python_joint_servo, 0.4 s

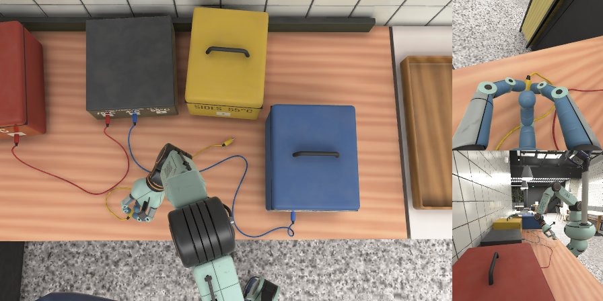R joints -44 47 101 47 58 -60, 168 431 43, -68 30 -67, 39 92 1, 13, tips 0 -12 139, 3 10 144, 18 -11 96. Torso joints 280. Base. Camera 249 185 1192, 17 6 -98, 41 -91 2
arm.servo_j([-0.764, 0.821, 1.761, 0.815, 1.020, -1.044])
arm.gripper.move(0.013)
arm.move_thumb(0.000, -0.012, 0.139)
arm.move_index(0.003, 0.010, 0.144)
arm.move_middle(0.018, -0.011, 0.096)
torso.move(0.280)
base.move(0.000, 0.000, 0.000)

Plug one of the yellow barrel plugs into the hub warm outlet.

arm.servo_j([-0.689, 0.907, 1.639, 0.682, 1.124, -1.108])
arm.gripper.move(0.000)
arm.move_thumb(0.000, -0.002, 0.132)
arm.move_index(-0.001, -0.006, 0.138)
arm.move_middle(0.018, -0.011, 0.095)
